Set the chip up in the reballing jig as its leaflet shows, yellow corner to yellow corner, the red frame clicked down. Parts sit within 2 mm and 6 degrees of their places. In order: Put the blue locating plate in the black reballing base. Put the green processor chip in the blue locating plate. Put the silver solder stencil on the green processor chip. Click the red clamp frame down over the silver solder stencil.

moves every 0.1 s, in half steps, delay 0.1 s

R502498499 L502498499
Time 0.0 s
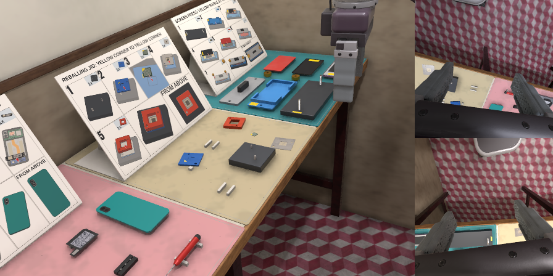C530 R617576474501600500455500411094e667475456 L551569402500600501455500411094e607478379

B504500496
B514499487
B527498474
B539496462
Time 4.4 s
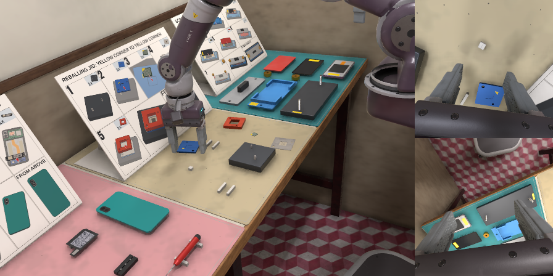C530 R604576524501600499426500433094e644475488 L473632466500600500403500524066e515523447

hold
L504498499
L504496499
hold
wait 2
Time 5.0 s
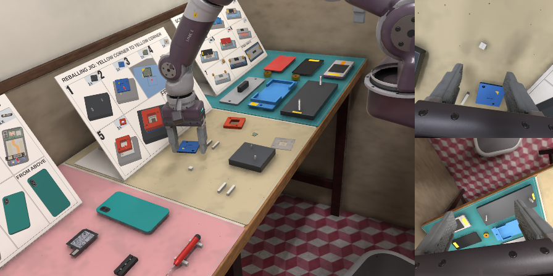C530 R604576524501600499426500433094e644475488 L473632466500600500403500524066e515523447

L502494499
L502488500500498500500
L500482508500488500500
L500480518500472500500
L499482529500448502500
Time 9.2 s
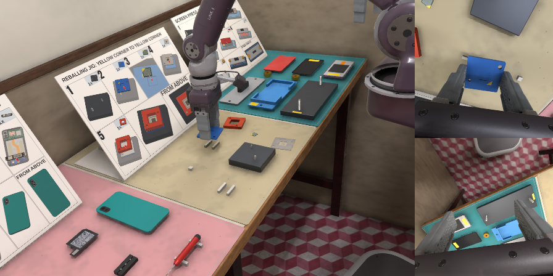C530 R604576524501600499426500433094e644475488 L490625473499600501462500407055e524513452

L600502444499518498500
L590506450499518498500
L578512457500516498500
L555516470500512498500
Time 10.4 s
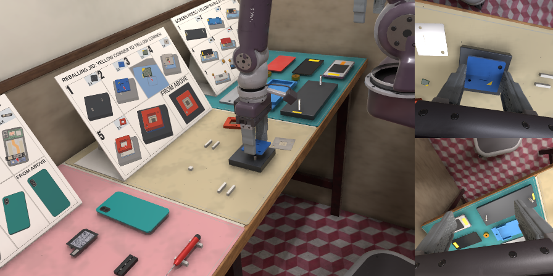C530 R604576524501600499426500433094e644475488 L516630458500600500446500416055e532505448

L488506507
L488506505
L495510503
L500512502
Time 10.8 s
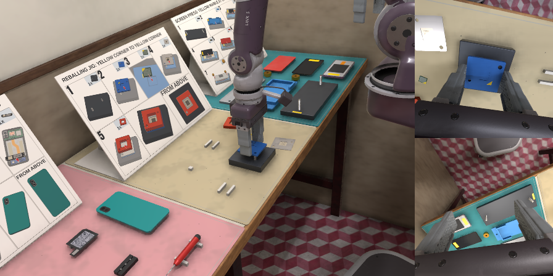C530 R604576524501600499426500433094e644475488 L513631460500600500446500416055e531507449

L502512500
L502510499
L502508499
L502506499500500500514
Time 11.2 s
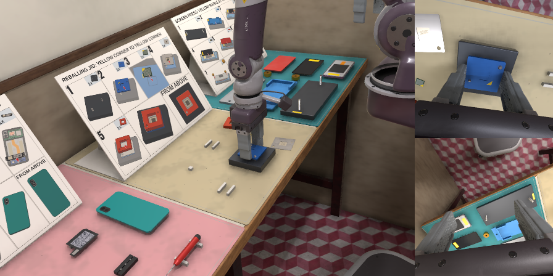C530 R604576524501600499426500433094e644475488 L513634460500600500446500416055e530510450

L502502499500500500509
hold
hold
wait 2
L500492500
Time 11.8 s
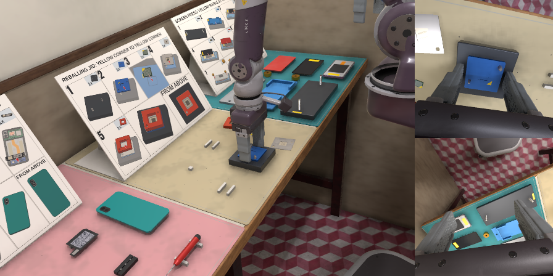C530 R604576524501600499426500433094e644475488 L513635460500600500446500416064e529511450

L502484500500502500500
L503472505500512500500
L503462513500526500460
L507466530500550500460
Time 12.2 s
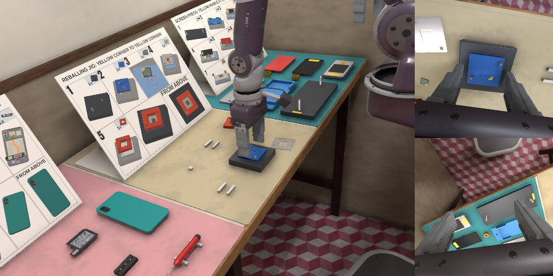C530 R604576524501600499426500433094e644475488 L513632461500600500443500418064e531508449

L510474546500572500474
L512486554500582500500
L512496561500586498500
L512502561500588498500
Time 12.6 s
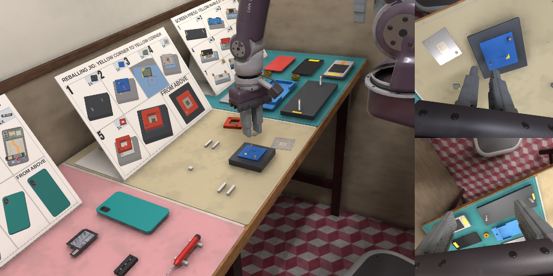C530 R604576524501600499426500433094e644475488 L515626471500600499407499462020e536505454

L513504559502586499500
L511510556502586500500
L512516554502588500500
L510522546502586499500
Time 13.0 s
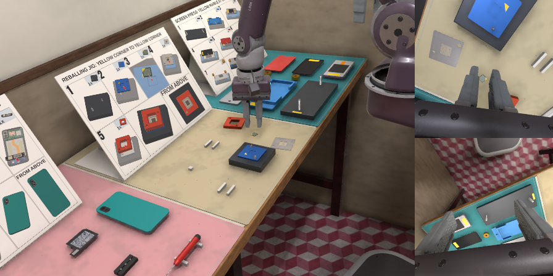C530 R604576524501600499426500433094e644475488 L517628484500600499404500527020e538508461

L509524533502578499500
L506522518502558500500
L502516507502536500500
L500506500502518500500
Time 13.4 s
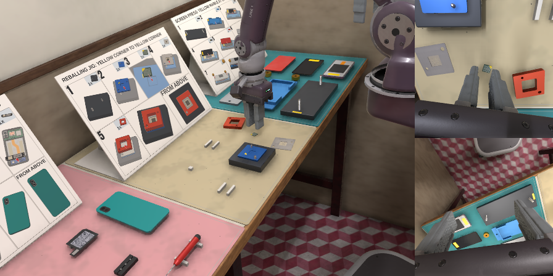C530 R604576524501600499426500433094e644475488 L519634491500600500430500571020e539514467

hold
hold
hold
L499514504500502500500
L496528507500504500500
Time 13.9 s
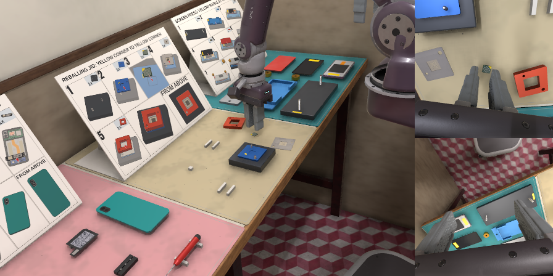C530 R604576524501600499426500433094e644475488 L519634491500600500433500575020e538514467

L497526505
L500516502
L502510499
hold
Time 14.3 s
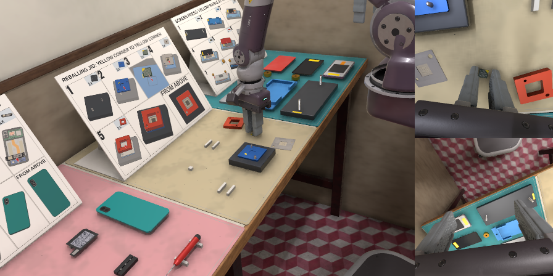C530 R604576524501600499426500433094e644475488 L518639492500600500435500576020e537519469

L500500498
L500500498500500500495
hold
hold
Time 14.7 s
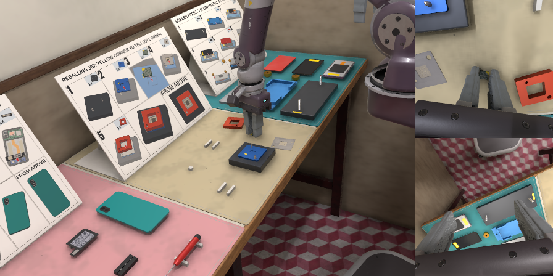C530 R604576524501600499426500433094e644475488 L518640492500600500435500576015e537520470

L502500499
L502502499
hold
L500502500
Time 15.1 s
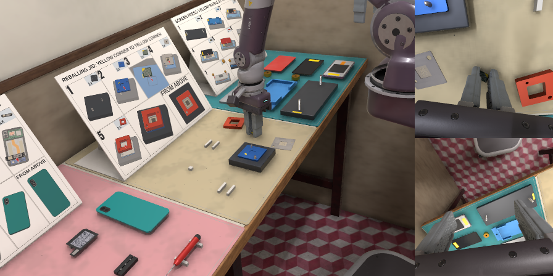C530 R604576524501600499426500433094e644475488 L518641492500600500435500576015e537520470

L500502500
hold
hold
L500498500
L502496500
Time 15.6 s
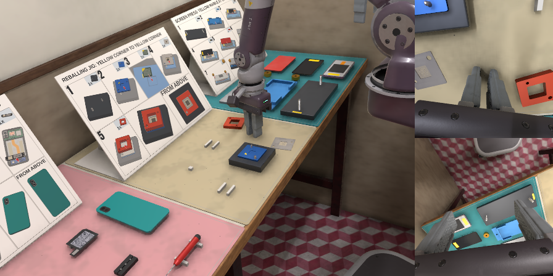C530 R604576524501600499426500433094e644475488 L518641492500600500435500576015e537520470

hold
L502498499500500500503
hold
hold
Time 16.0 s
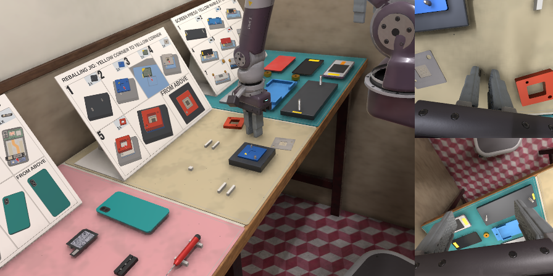C530 R604576524501600499426500433094e644475488 L518640492500600500435500576018e537520470

L500498498
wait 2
L502500500
L503500503500500502497
L503500503500500502507
hold
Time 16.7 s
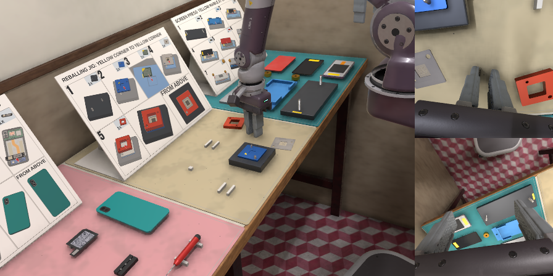C530 R604576524501600499426500433094e644475488 L518641493500600500435500576015e537520470

L502502499
L500504498
hold
hold
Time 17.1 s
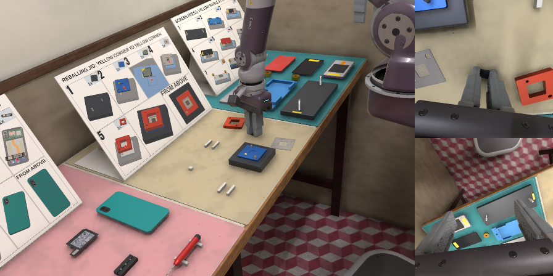C530 R604576524501600499426500433094e644475488 L518641493500600500435500576015e537520470

L502500499
L502498499
L502496500
L502496500500500500503
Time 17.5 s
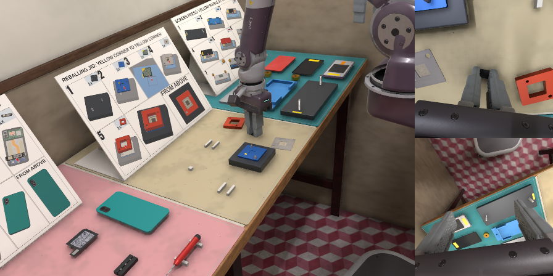C530 R604576524501600499426500433094e644475488 L518641493500600500435500576015e537520470

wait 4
L500500498
hold
hold
L500498498
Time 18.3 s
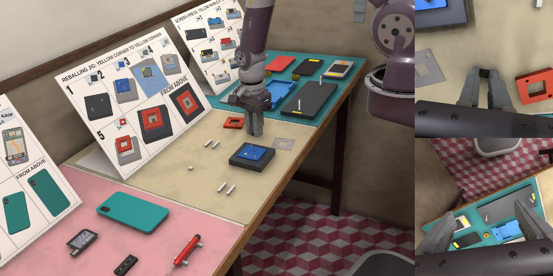C530 R604576524501600499426500433094e644475488 L518641493500600500435500576018e537520470

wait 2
L500500500
L500502500500500500497
L502500500500500500507
hold
L502504499
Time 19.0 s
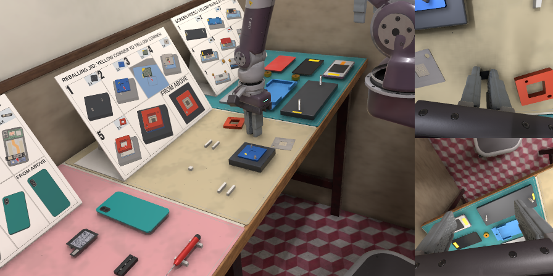C530 R604576524501600499426500433094e644475488 L518641493500600500435500576015e537520470

L502506499
hold
hold
hold
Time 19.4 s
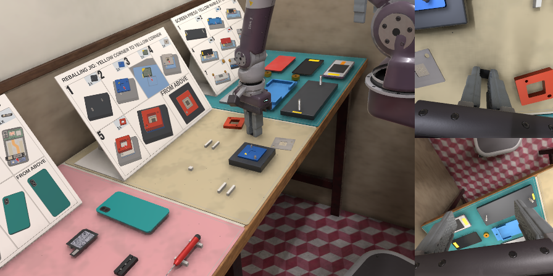C530 R604576524501600499426500433094e644475488 L518641493500600500435499576015e537520470

L502502499
L500498498
hold
L502498499500500500503
hold
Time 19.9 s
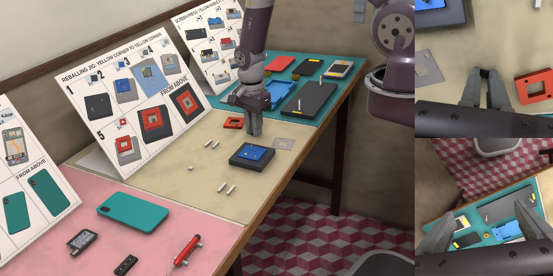C530 R604576524501600499426500433094e644475488 L518641493500600500435500576015e537520470

hold
hold
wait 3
L502500500500500500497
hold
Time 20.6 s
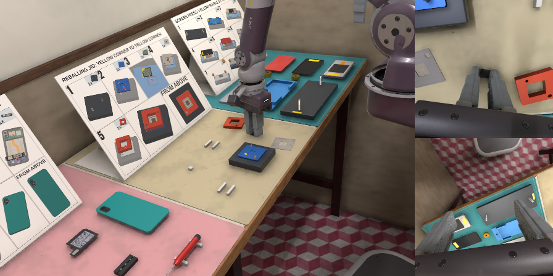C530 R604576524501600499426500433094e644475488 L518641493500600500435500576018e537520470

L502502500
hold
L502506500
hold
hold
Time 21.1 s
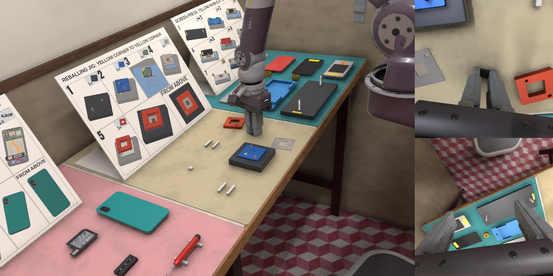C530 R604576524501600499426500433094e644475488 L518641493500600500435500576015e537521470

hold
L500502498
L500498498
hold
L500498498500500500505
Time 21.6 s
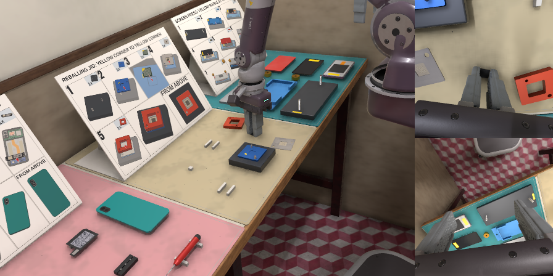C530 R604576524501600499426500433094e644475488 L518641493500600500435500576015e537520470

hold
hold
hold
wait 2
L502498499500500500497
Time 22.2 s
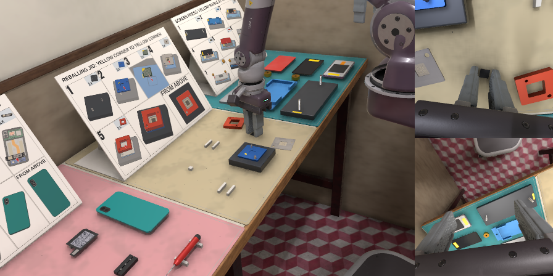C530 R604576524501600499426500433094e644475488 L518641493500600500435500576020e537520470

hold
L500500500
L500502500
L500502498
hold
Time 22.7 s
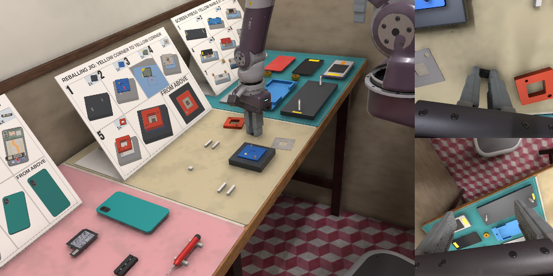C530 R604576524501600499426500433094e644475488 L518641493500600500435500576017e537520470

hold
hold
L500502498500500500497
hold
hold
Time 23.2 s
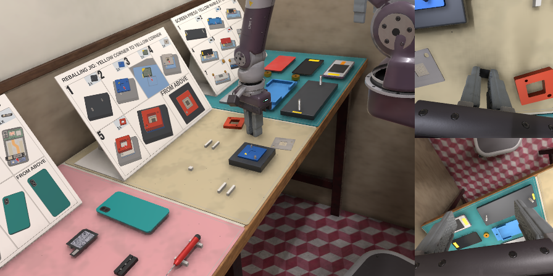C530 R604576524501600499426500433094e644475488 L518641493500600500435500576015e537520470

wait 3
L500500498
L500498498
hold
L500498498500500500504
hold
hold
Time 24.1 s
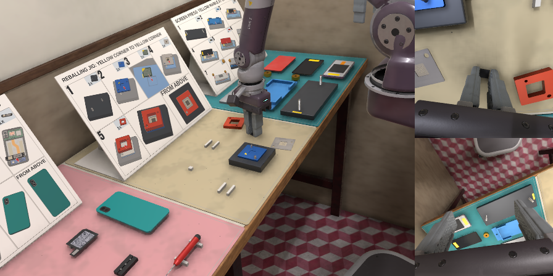C530 R604576524501600499426500433094e644475488 L518641493500600500435500576019e537520470

hold
hold
L502500499
hold
L502500499
L502500499500500500494
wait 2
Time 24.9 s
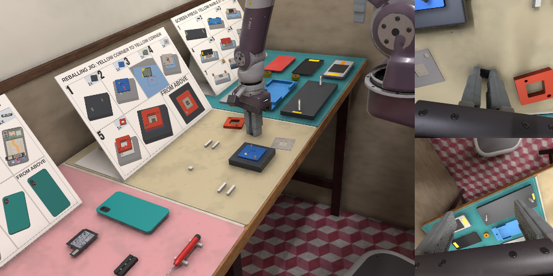C530 R604576524501600499426500433094e644475488 L518641493500600500435500576014e537520470

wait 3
L502488499
L499472496
L478454480500498500500
L454450460500494500500
